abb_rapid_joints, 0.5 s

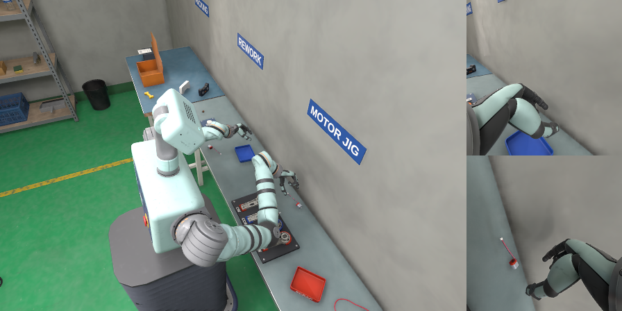R joints 57 4 -47 87 42 -140 88, 522 -13 113, 10 -53 -84, 99 10 6, 33, tips 12 8 105, 13 71 106, 5 36 62. L joints 6 44 -2 131 33 -85 133, 490 332 162, 68 -40 -61, -51 -86 -1, 18, tips 12 -18 105, 13 -61 106, 5 -37 62. Torso joints 252. Base. Camera -23 -620 1080, 29 65 -70, 91 -41 0
T_ROB_R: MoveAbsJ [56.5,3.9,-47.2,86.8,42.3,-139.5,88.4], vmax, fine, tool0;
T_ROB_R: g_MoveTo 33.4;
T_ROB_R: Set_thumb [12.3,7.6,104.7];
T_ROB_R: Set_index [12.6,70.7,105.5];
T_ROB_R: Set_middle [5.2,36.4,62.5];
T_ROB_L: MoveAbsJ [6.2,44.5,-1.9,131.0,32.9,-84.7,133.3], vmax, fine, tool0;
T_ROB_L: g_MoveTo 18.2;
T_ROB_L: Set_thumb [12.3,-18.0,104.6];
T_ROB_L: Set_index [13.1,-60.8,105.7];
T_ROB_L: Set_middle [4.9,-36.8,62.0];
Set_torso [252.0];
Set_base [0.0,0.0,0.0];

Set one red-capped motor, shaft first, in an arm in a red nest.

T_ROB_R: MoveAbsJ [59.6,6.1,-51.2,79.6,40.2,-128.3,85.9], vmax, fine, tool0;
T_ROB_R: g_MoveTo 33.2;
T_ROB_R: Set_thumb [12.4,7.7,104.7];
T_ROB_R: Set_index [12.4,71.0,105.2];
T_ROB_R: Set_middle [5.2,36.5,62.6];
T_ROB_L: MoveAbsJ [6.1,44.5,-1.9,131.1,32.9,-84.8,133.3], vmax, fine, tool0;
T_ROB_L: g_MoveTo 18.6;
T_ROB_L: Set_thumb [12.1,-18.1,104.6];
T_ROB_L: Set_index [13.1,-61.1,105.7];
T_ROB_L: Set_middle [4.8,-37.1,61.5];
Set_base [0.0,0.1,0.0];
